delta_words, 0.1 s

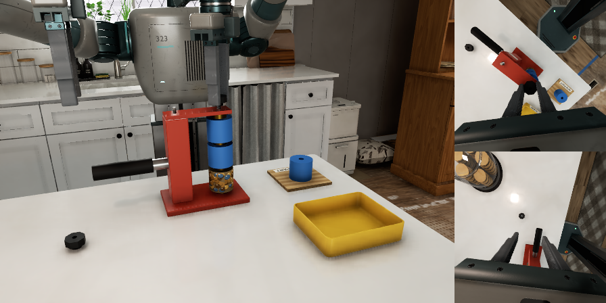R -273 118 610, 0 100 0, -30 0 95, 64. L -22 157 739, 0 100 0, 40 0 92, 32. Base. Camera 388, -1 35 94, 100 2 0

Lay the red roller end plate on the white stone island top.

R right 5 down 1 away 4 L left 1 up 7 away 1 tipaway 0 close 32 B500500500
